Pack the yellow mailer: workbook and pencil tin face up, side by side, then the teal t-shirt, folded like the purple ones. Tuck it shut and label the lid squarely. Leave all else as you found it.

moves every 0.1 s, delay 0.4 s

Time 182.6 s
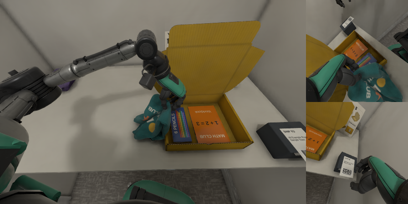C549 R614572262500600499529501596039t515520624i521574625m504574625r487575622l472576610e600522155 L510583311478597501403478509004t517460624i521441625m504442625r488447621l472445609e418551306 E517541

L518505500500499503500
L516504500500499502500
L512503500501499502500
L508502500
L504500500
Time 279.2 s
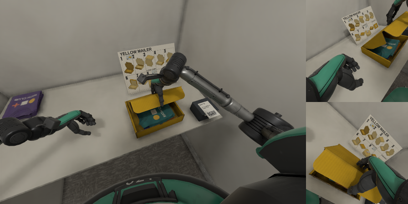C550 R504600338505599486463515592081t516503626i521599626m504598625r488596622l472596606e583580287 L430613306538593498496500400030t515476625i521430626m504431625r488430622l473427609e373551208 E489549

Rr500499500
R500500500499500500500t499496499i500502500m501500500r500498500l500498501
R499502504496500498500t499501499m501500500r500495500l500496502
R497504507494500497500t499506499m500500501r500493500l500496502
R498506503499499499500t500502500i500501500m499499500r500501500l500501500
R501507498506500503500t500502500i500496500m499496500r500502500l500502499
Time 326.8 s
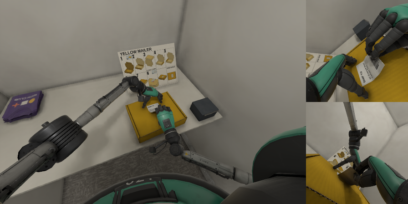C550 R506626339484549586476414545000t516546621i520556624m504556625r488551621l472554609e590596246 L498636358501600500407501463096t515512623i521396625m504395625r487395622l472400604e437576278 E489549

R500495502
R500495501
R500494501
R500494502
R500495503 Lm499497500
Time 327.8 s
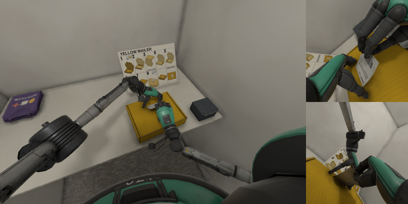C550 R506621341483549586476414545000t516546621i520556624m504556625r488551621l472554609e591596246 L498636358501600500407501463096t515512623i521396625m504395625r487395622l472400604e437576278 E489549

R500500501
hold
hold
hold
hold
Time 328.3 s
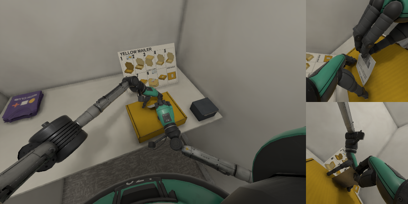C550 R505620341483549586476414545000t516546621i520556624m504556625r488551621l472554609e591596247 L498636358501600500407501463096t515512623i521396625m504394625r487395622l472400604e437576278 E489549

R500501501
Lm500498501
hold
hold
R500501500
R501502499500499500500
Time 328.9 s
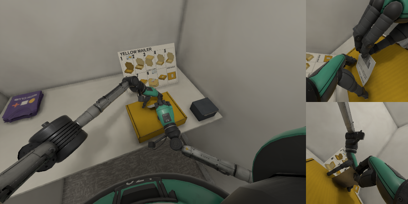C550 R505620341483549586476414545000t516546621i520556624m504556625r488551621l472554609e590596247 L498636358501600500407501463096t515512623i521396625m504394625r487395622l472400604e437576278 E489549

R501504498 Lm500497500
R501505498
R500505498
R500505497 Lm500497499
R501505497
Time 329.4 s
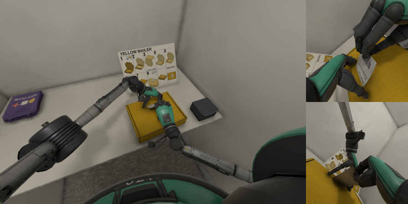C550 R505620341483549585476414544000t516546621i520556624m504556625r488551621l472554609e591595247 L498636358501600501407501463096t515512623i521396625m504395626r487395622l472400604e437576278 E489549

R502505498
R502505498
R501506498
R501505498
R501504498 Lm500498500
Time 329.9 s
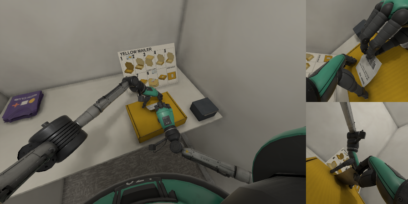C550 R505623339483549585476414544000t516546621i520556624m504556625r488551621l472554609e591596246 L498636358501600501407501463096t515512623i521396625m504394625r487395622l472400604e437576278 E489549

R501503499
R500502500
R500501500
Lm499499500
hold
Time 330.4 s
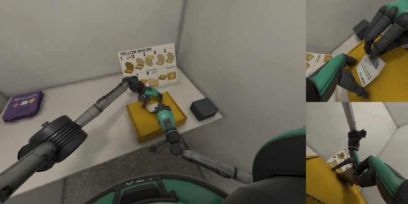C550 R506626338483549585476414544000t516546621i520556624m504556625r488551621l472554609e591596246 L498636358501600500407501463096t515512623i521396625m504394625r487395622l472400604e437576278 E489549

Lm499499501
hold
R500501500
R501502500
R501504500 L499501500m500498500
R501505500t500509496i500490496r500499500 L499499500
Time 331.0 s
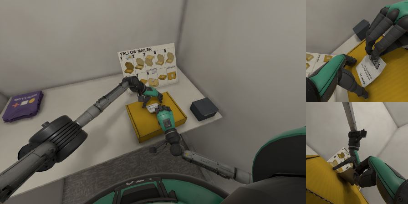C550 R506626338483549585476414544000t516546621i520556624m504556625r488551621l472554609e591596246 L498636358501600501407501463096t515512623i521396625m504395625r487395622l472399604e437576278 E489549

R500505499 L500497501
R500506498 L501495501t500498501i500502501m500502500r500502500l500499499
R501506498 L500494500t500497501m500501500
R501506498 L500495499t500490502i500505501m500504500r500505500l500501500
R500506498 L500497499t500496501i500503500m500504500r500503500l499499500
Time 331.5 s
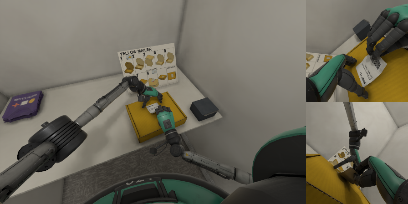C550 R506628338483549585476414545000t516546621i521556624m504557625r487551621l472554609e590596246 L498635358500600500407500463096t515512623i521396625m504393626r487395622l472399604e437575278 E489549

R500505499 Lt499496500i500505500m500504500r500504500l499500500
R500504500500499500500 L500499499m500504500r500504500
L500499498t500497500i500504500m500504500r500504500l500502501
Rm501497499r500501500 L500500498t500497500i500503500m500504500r500504500
R500501500 L501500498t500496500i500504500m500504500r500504500l500502501
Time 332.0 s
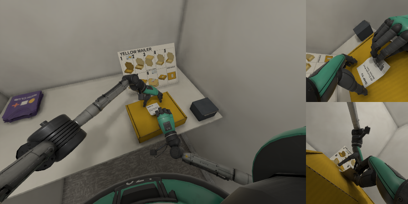C550 R507631337483549586476414544000t516546621i521556624m504557625r488550621l472554609e590596246 L498633358500600500407500463090t516504625i521401626m504398626r488399622l473403606e436575279 E489549

L501500497i500503500m500504500r500504500
R500500500 L501500496t500497500i500504500m500505500r500504500l500504502
Rr500499499 L501500496t500497500i500504500m500505500r500504500
L501500497t500497500i500504500m500505500r500504500l500504501
L500500497t500497500i500504500m500505500r500504500l500504501
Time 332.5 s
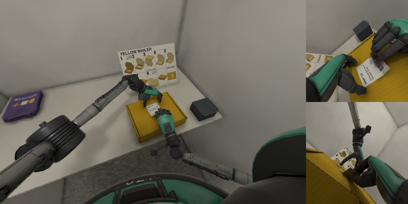C550 R507632337482549585475414544000t516546621i521556624m505557626r487551621l472554609e590596246 L498633357500600500407500463080t515500625i521407626m504403626r488405622l473405607e435576278 E489549

Rr500501501 L501500497t500497500i500504500m500505500r500505500l500505501
L501500496t500497500i500504500m500505500r500505500
L501500497t500495500i500504500m500505500r500505500l500505500
Rr501498499 L500500497t500492500i501504500m500505500r500505500
L501500497t500495500i501504500m500505500r500505500l499503500
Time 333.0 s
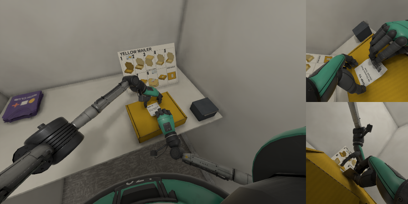C550 R506632337482549585475414544000t516546621i521556624m505557626r487551621l472554609e590596246 L499633355500600500407500463069t515496625i521413626m504411626r488412622l473411609e434577277 E489549

Li500505500m500505500r500505500l499503500
Rt501509496m500496498r499500500 L500500499t500497500i500504500m500505500
L500499499t500496500i500505500m500505500r500505500l500504500
Li500504500m500505500l500504500
Ri499491496r501498499 L500500499t500496500m500503500l500503500
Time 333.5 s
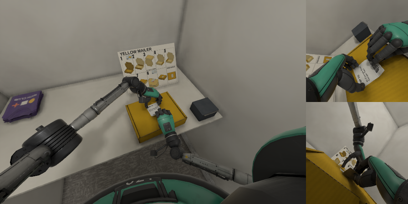C550 R507632337482549585475414544000t516546621i521556624m505557626r488551621l472554609e590596246 L499633353500600500407500463054t515488625i521419626m504419626r488420622l473418609e433578276 E489549

Lt500499500m500501500
Rr501499500 Lt500493499i500504499m500502499
Lt500498500i500501500m500500499
Rr500501500 Lt500498500
Li500498500m500499500
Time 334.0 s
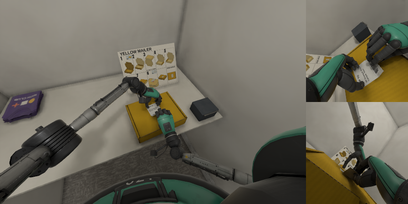C550 R507632337482549585475414544000t516546621i521556624m505557626r487551621l472554609e590596246 L499633353500600500407500463043t515484625i521425626m504426626r488425622l472423609e432578276 E489549

Li500499500
hold
hold
L500500500
L500502500
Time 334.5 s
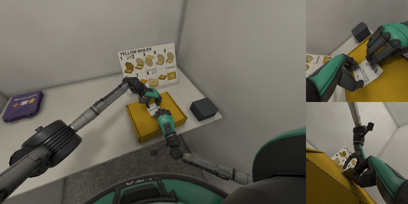C550 R507632337482549585475414544000t516546621i521556624m505557626r488552621l472554609e590596246 L499633353500600500407500463040t515481625i521426625m504426625r488425622l472423609e432578276 E489549

L500504500
L500505500
L500504500
L500503499
L500502499
L500502500
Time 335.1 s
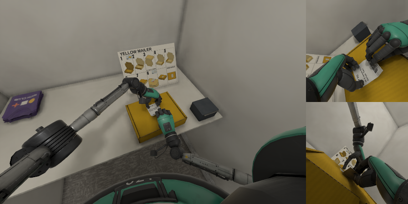C550 R507632337482549585475414544000t516546621i521556624m505557626r488552621l472554609e590596246 L499635353500600500407500463040t515481625i521426625m504426625r488425622l472423609e433578276 E489549

L500503500m500500501
L500504500
L499505500
L499506500
hold
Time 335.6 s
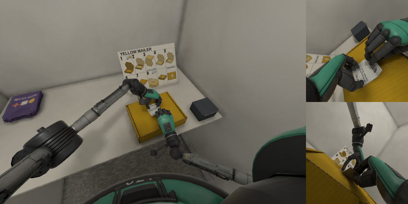C550 R507632337482549585476414544000t516546621i521556624m505557626r488552621l472554609e590596246 L499636353500600500407500463040t515481625i521426625m504426625r488425622l472423609e433578276 E489549

L499507500
Lm500498501
R500500501 L500500501500500500500t500498499
L499500500
Rt502509496 Lt500499500m499498501
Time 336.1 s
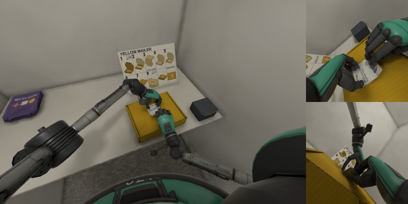C550 R507632337482549585476414544000t516546621i521556624m505557625r488552621l472554609e590596246 L499636354500600500407500463040t515482625i521426625m504427625r488425622l472423609e434578276 E489549

hold
hold
hold
L499501500
L499503500499499501500m500499500
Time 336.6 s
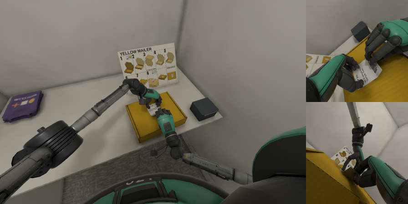C550 R507632337482549585476414544000t516546621i521556624m505557625r488552621l472554609e590596246 L499635353500600500407500463039t515480624i521426625m504426625r488425622l472423609e433579276 E489549

L499505500
L499506500
Rt501507498i499493498m500497499 L499507500m500499501
R499500501t500502499i500498499m500499499 L499508500t500501500
R499499502t500499500i500501500m500501500r500501500
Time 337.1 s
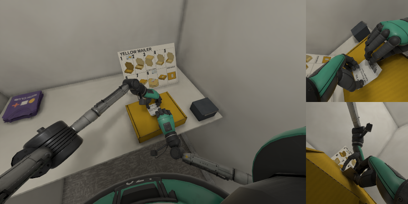C550 R507632337482549585476414544000t516546621i521556624m505557625r488552621l472554609e590596246 L499636353500600500407500462040t515480624i521426625m504425625r488425622l472423609e433579276 E489549

R499497503m500501500r500502500l500502500
R499496503r500501500l500501500
R499496503m500501500r500501500l500501500 Lm501499501
R499496503t500498500i500502500m500503500r500502500l500503500
R498496503t500487501i500510500m500509500r500512500l500508500 Li500498500
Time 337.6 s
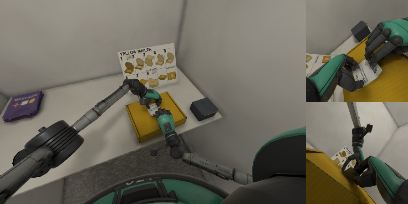C550 R506631337482549585476414544000t516545621i521558625m504558626r488553621l472554609e590596247 L499636354500600500407500462040t515481624i521427625m504426625r488425622l472423609e434578276 E489549

R498497503t500489502i500505500m500503500r500507500 Lt499500500
R499497503t500483503i500508501m500506500r500510500l500510500 Lm500498501
R499497503t500481502i500507501m500506500r500509500l500509500 Lt499499500i499499501m500498502
Rt499482501i500505501l500509500 Li499499501
R500499502t499484500i500502500
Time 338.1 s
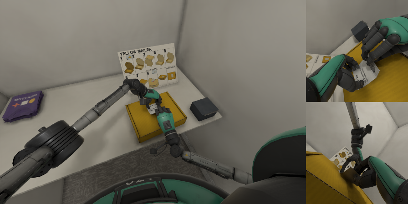C550 R506629338482549585475414544013t516536622i521564625m504564626r488562621l472562609e590596247 L499636354500600500408500462040t516481624i521426625m504426625r488425622l472423609e434578276 E489549

hold
Lt499500500
Rt499497501 Li500498500
Rt498500501i500501500 Lm500498502
Rt498503501
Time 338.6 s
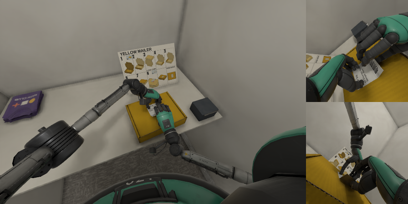C550 R505628339482549585476414544038t516517624i521570626m504570626r488571621l472572609e590596247 L500636354501600501408501462040t515481624i521426626m504426625r488425622l472423609e434579276 E489549

Rt500508500
Rt501508500 L498508499m500497502
Rt501506500
R500500499
R501500498t500502500 Lt499499500m499496501
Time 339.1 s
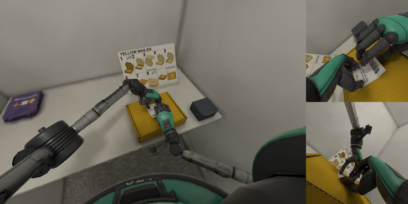C550 R506628339482549585476414544040t514515625i521570625m504570626r488571621l472573609e590596247 L500636354501600500408501462040t515481624i521425626m504426625r488425622l472423609e434579276 E489549

R502500497
R503500496
R503500495
R502500496 Li500501500
R502500496
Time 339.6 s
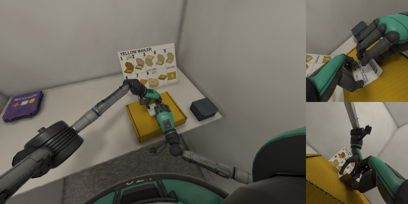C550 R506628338482549585476414544032t515523625i521571625m504570626r488571621l472573609e590596246 L499636354501600501408501462040t515481624i521425626m504426625r488425622l472423609e433579276 E489549

R502500496 Lm500497502
R503500496 Li501501500
R503500496
R502500496
R502499496 Li500501500
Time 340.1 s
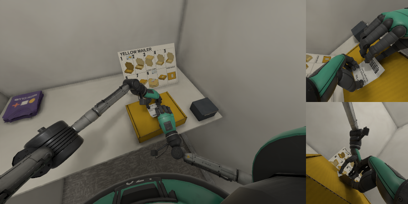C550 R507628335482549585475414544032t515523625i521571625m504570626r488571621l472573609e592595245 L499636354501600500408501462040t515480624i520425626m504426625r488425622l472423609e433579276 E489549

R502499496 Lt499500501
R502500497 Li500502500
R501500499 Li500502499
Lt499501500i500500499
Li500499500
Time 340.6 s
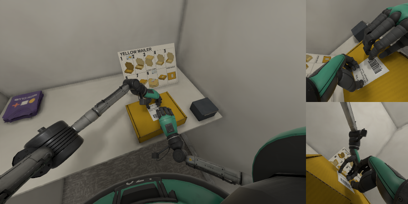C550 R508627332482549585475414544032t515523625i521571625m504570626r488571621l472573609e594594243 L499636354500600500408501462040t515481624i521425626m504426625r488425622l472423609e433579276 E489549

hold
hold
R503495502t500499500m500501500r500501500l501501500
R506490502499501500500t500498500i500502500m500502500r500502500l501502500 Lt499501499
R511485502497502499500t500496500i500504500m500504500r500504500l500504500
R516481503497502499500t500498500i500502500m500502500r500502500l500502500 Lm500496501
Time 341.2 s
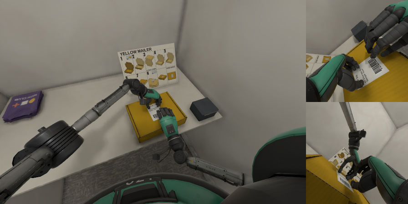C550 R509627332482549585475414544032t515523625i521571625m504570626r488571621l472573609e594593243 L499636354500600500408500462040t515480625i521426625m504426625r488425622l472423609e434579276 E489549

R519480504497501499500t500495500i500505500m500505500r500505500l500505500 L498504499m500496502
R520481504497502498500t500498500i500501500m500502500r500501500l500502500 L499501499
R521482505496502498500t500494500i500506500m500506500r500506500l500506500 L500497499
R522484505496502499500t500499500i500501500m500501500r500501500l500501500 L501494497t501500500
R524485504497502499500t500494500i500506500m500506500r500506500l500505500 L504493492
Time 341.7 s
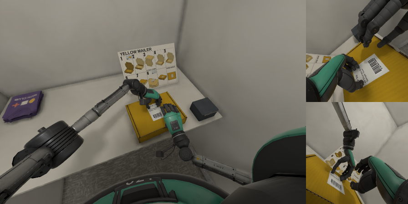C550 R516619332484553584475416548039t515520625i521574626m504574626r488575621l472576609e601588242 L499636354500600500408500462041t514481624i521425625m504425625r488425622l472423609e433579276 E489549

R524486504497503499500t500499500i500501500m500501500r500501500l500501500 L506494488m500502499
R524487505497503499500t500493500i500506500m500506500r500506500l500506500 L506497486m500503498
R525489505497502498500t500498500i500501500m500501500r500501500l500501500 L506500487
R526491505497502498500t500493500i500506500m500506500r500507500l500506500 L504504490
R525491506496502499500t500498500i500502500m500502500r500502500l500502500 L503506494
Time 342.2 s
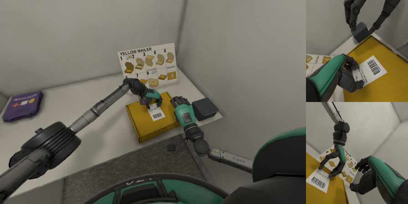C550 R528611334489559580475420555051t515514625i521580626m504580626r488580621l472582609e611576242 L500633350499600499408499462042t515481624i521426625m504423627r488425622l472423609e431579274 E489549

R523492506497502499500t500493500i500507500m500507500r500507500l501503500 L502506497
R520494505498502499500t500498500i500503500m500503500r500502500l500502499 L501506499
R516496503498502499500t500494500i500506500m500506500r500506500l500506498 L500505500
R511497502l500504499 L499505500
Rt500494500i500506500m500506500r500506500l500507497 L499506500
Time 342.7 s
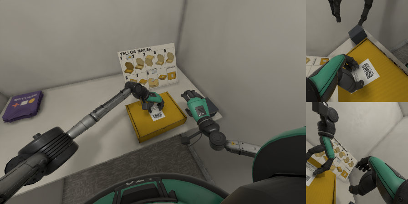C550 R541606336492564577475424561062t515508625i521585626m504586626r488586621l472588610e620559247 L502635346499600499408499462041t515481624i521426625m504425625r488425622l472423609e430582272 E489549

Ri500503500m500503500l500504498 Lm500499501
Rt500495500i500505500m500505500r500505500l500505498
Rl500502499 Lt500495500i500502500m500500501
Rl500501500 Lt501492499i500504499m500501500
R500500501t500497500i500503500m500503500r500503500l500503499 L498506499
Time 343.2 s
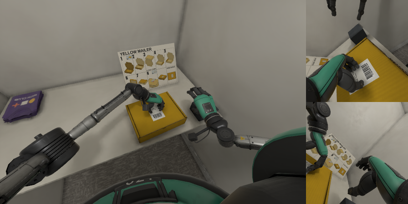C550 R546605337494565576476426562078t515500625i521593626m504593626r488594621l473594607e622552251 L503636346500600500407500462040t515481624i521427625m504426625r488425622l472423609e430582272 E489549

Rr500503500 Lt500495500i500502500
Lt500499501i500499501m500500501
Lt500501501i500498501
Li500497501m500500501
Lt499503500
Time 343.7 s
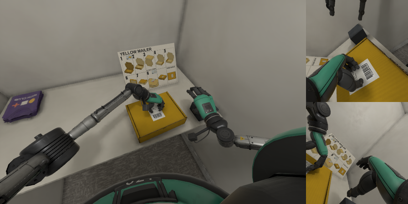C550 R546605337494565576476426562089t515495625i521599626m504598626r487599622l472599605e622552251 L503636346500600500407500462032t516476623i521430624m504427624r488425622l472423609e430582272 E489549

hold
Lt499504500i500497500
L498503500m500499500
L498500499
L499496498
L501492496t500502501i500498501m500500501
L504491491
L506494486t500501500i500499500
L508498483
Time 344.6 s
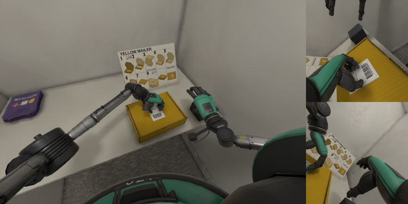C550 R546605337494565576476426562089t515495625i521599626m504599626r487600621l473599605e622552251 L502635345500600499408499462038t515479624i521427625m504426625r488425622l472423609e430582272 E489549

L507501484
L505504488
L503506493
L501506497
L500506500
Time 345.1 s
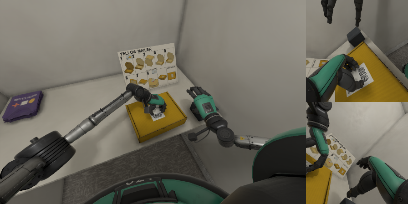C550 R546605337494565576476426562089t515495625i521599626m504599626r487600621l473599605e622552251 L506633339500600500408499462040t515481624i521426625m504426626r488425622l472423609e427584269 E489549

L500506500
L501505500
L500505499m500499500
L499505499m500498500
L499506499m500497500
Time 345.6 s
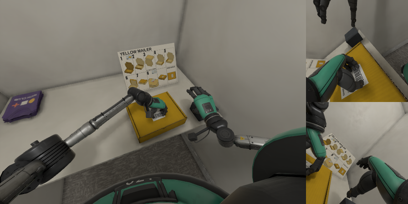C550 R546605337494565576476426562089t515495625i521599626m504599626r487600621l473599605e622552251 L507636337500600500408500462040t515481624i521426625m504427625r488425622l472423609e427585268 E489549

Lm500497501
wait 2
Lt501500501
hold
Lm500497502
Li499499501
L499505499
L499499499
L498491499t501502500i500497500m500495501r500498500l500498500
L497479499499498500500t500503500m500495501
L493471498500497500500t499501499i501499499m500500499r500499500l500499500
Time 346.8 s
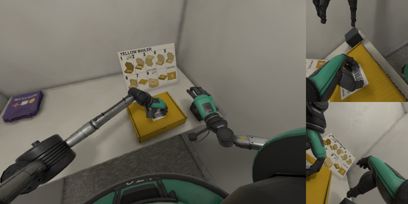C550 R546605337494565576476426562089t515495625i521599626m504599626r487600621l473599605e622552251 L507636337500600500407500462039t515481625i521426626m504426625r488425622l472423609e428585269 E489549

L487470495500496500500t499504500i500497500m500498499r500496500l500496500
L481473492500495500500t500502500i500498500m500500499r500498500l500498500e477494496
L478477491500495500500t500506500i500494500m500495500r500494500l500495500
R500500500 L476480490499495500500t500502500i500498500m500499500r500498500l500498500
L475483489499494500500t500506500i500494500m500494500r500494500l501496500
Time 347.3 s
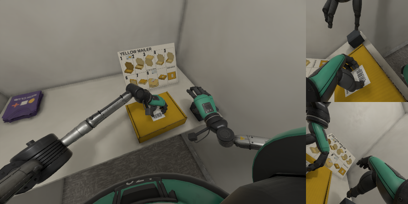C550 R546605337494565576476426562089t515495625i521599626m504599626r487600621l473599605e622552251 L504627336500600500409500459045t515483624i521423625m504422626r488423622l472421609e422584268 E489549

L474485489499494500500t500502500i500499500m500498500r500498500l500498500
L472487488500494500500t500507500i500494500m500494500r500493500l500496500
L471488487500495501500t500502500i500498500m500498500r500498500
L470489487499495501500t500507500i500494500m500494500r500494500l500496499
L470490487499495500500t500503500i500497500m500497500r500498500l500498500
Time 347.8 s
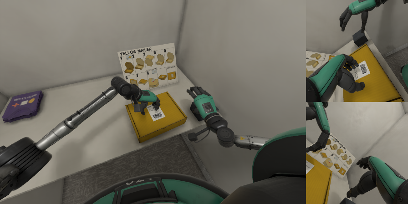C550 R546605337494565576476426562089t515495625i521599626m504599626r487600621l473599605e622552251 L492616331500600500413500450057t515489625i521417626m504417626r488417622l473415609e409582262 E489549

L469492486499494500500t500506500i500494500m500494500r500494500l500495498
L469493486499494500500t500503500i500497500m500497500r500497500l500497499
L469493486500495500500t500506500i500494500m500494500r500494500l500494498
L469494486500495500500i500496500m500496500
L469495486499495500500t500506500i500495500m500494500r500494500l500495498
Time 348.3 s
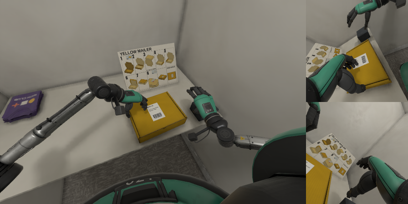C550 R546605337494565576476426562089t515495625i521599626m504599626r487600621l473599605e622552251 L475609323500600500420500440070t515496625i521410626m504410626r488410622l473410609e396579252 E489549

L469495486499494500500i500497500
L470496486500494500500t500505500i500495500m500495500r500495500l500496498
L470496485500495501500
L472497486499496501500t500504500i500496500m500496500r500496499l499497498
L476498488499496500500t500503499i500497499m500497499r500496499l499497498
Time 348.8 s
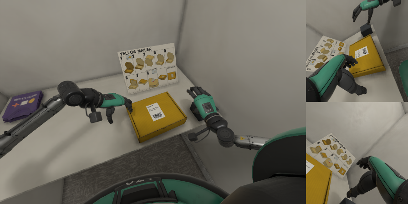C550 R546605337494565576476426562089t515495625i521599626m504599626r487600621l473599605e622552251 L458606316500600500426500432086t515504625i521403626m504403626r488402622l473402606e384573238 E489549

L482499492m500497500
L488499494500498500500
L494500497i500497499
hold
hold
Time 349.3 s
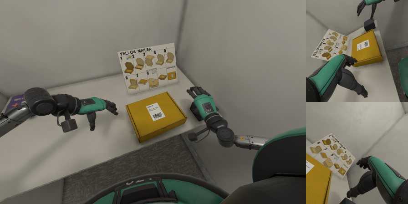C550 R546605337494565576476426562089t515495625i521599626m504599626r487600621l473599605e622552251 L445605309500600500431500427096t515509624i521399626m504398625r487397621l473401605e376563226 E489549

hold
hold
hold
hold
hold
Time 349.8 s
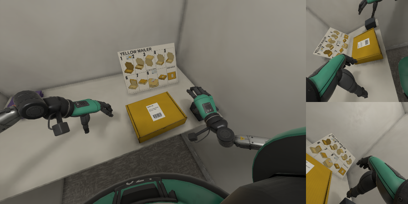C550 R546605337494565576476426562089t515495625i521599626m504599626r487600621l473599605e622552251 L443605308500600499432500426096t515510624i521400626m504396626r487396621l473401605e375561224 E489549

hold
hold
hold
hold
hold
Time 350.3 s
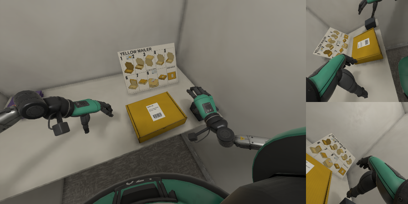C550 R546605337494565576476426562089t515495625i521599626m504599626r487600621l473599605e622552251 L443605308500600499432500426096t515510624i521400626m504396626r487396621l473401605e375561224 E489549

done
